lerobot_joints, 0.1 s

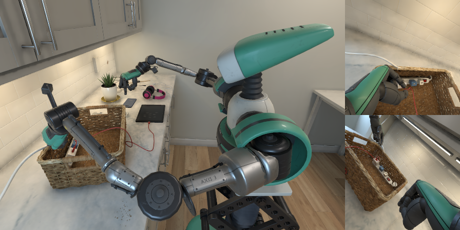R joints 80 71 -54 92 99 -57 -23, 586 -325 1113, 29 11 -95, 75 59 30, 0, tips 21 44 80, 17 47 124, 6 43 75, -10 40 66, -23 39 60. L joints 84 28 -54 68 74 -70 80, 683 69 1109, 2 -82 -57, -84 -32 43, 0, tips 15 -37 124, 16 -57 125, 6 -44 74, -10 -40 66, -21 -39 60. Torso joints 257. Base. Camera 260 626 1494, 7 -88 -47, -100 -8 1
{"right_j1.pos": 79.7, "right_j2.pos": 71.5, "right_j3.pos": -54.5, "right_j4.pos": 92.5, "right_j5.pos": 99.3, "right_j6.pos": -57.0, "right_j7.pos": -22.7, "right_grip.pos": 0, "right_thumb_x.pos": 21.2, "right_thumb_y.pos": 44.1, "right_thumb_z.pos": 80.3, "right_index_x.pos": 17.4, "right_index_y.pos": 46.6, "right_index_z.pos": 124.1, "right_middle_x.pos": 6.0, "right_middle_y.pos": 43.5, "right_middle_z.pos": 74.7, "right_ring_x.pos": -9.8, "right_ring_y.pos": 40.4, "right_ring_z.pos": 66.5, "right_little_x.pos": -22.5, "right_little_y.pos": 38.5, "right_little_z.pos": 59.9, "left_j1.pos": 84.2, "left_j2.pos": 28.4, "left_j3.pos": -53.6, "left_j4.pos": 68.2, "left_j5.pos": 74.4, "left_j6.pos": -69.5, "left_j7.pos": 80.2, "left_grip.pos": 0, "left_thumb_x.pos": 14.8, "left_thumb_y.pos": -36.8, "left_thumb_z.pos": 124.3, "left_index_x.pos": 16.2, "left_index_y.pos": -56.8, "left_index_z.pos": 125.4, "left_middle_x.pos": 6.3, "left_middle_y.pos": -43.6, "left_middle_z.pos": 74.4, "left_ring_x.pos": -9.9, "left_ring_y.pos": -39.9, "left_ring_z.pos": 65.9, "left_little_x.pos": -21.1, "left_little_y.pos": -38.9, "left_little_z.pos": 59.8, "t1.pos": 257.4, "forward.pos": 0.0, "left.pos": 0.0, "turn_left.pos": 0.0}

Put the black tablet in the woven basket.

{"right_j1.pos": 76.5, "right_j2.pos": 77.1, "right_j3.pos": -53.6, "right_j4.pos": 92.0, "right_j5.pos": 99.3, "right_j6.pos": -52.8, "right_j7.pos": -19.7, "right_grip.pos": 0, "right_thumb_x.pos": 20.9, "right_thumb_y.pos": 44.6, "right_thumb_z.pos": 79.8, "right_index_x.pos": 16.9, "right_index_y.pos": 47.5, "right_index_z.pos": 125.0, "right_middle_x.pos": 5.9, "right_middle_y.pos": 43.5, "right_middle_z.pos": 74.6, "right_ring_x.pos": -9.8, "right_ring_y.pos": 40.4, "right_ring_z.pos": 66.4, "right_little_x.pos": -22.5, "right_little_y.pos": 38.5, "right_little_z.pos": 59.8, "left_j1.pos": 84.2, "left_j2.pos": 28.4, "left_j3.pos": -53.6, "left_j4.pos": 68.2, "left_j5.pos": 74.4, "left_j6.pos": -69.5, "left_j7.pos": 80.2, "left_grip.pos": 0, "left_thumb_x.pos": 14.8, "left_thumb_y.pos": -36.5, "left_thumb_z.pos": 124.3, "left_index_x.pos": 16.1, "left_index_y.pos": -57.1, "left_index_z.pos": 125.4, "left_middle_x.pos": 6.2, "left_middle_y.pos": -43.5, "left_middle_z.pos": 73.7, "left_ring_x.pos": -10.1, "left_ring_y.pos": -39.9, "left_ring_z.pos": 65.4, "left_little_x.pos": -20.8, "left_little_y.pos": -38.9, "left_little_z.pos": 59.9, "t1.pos": 257.5, "forward.pos": 0.1, "left.pos": 0.0, "turn_left.pos": 0.0}
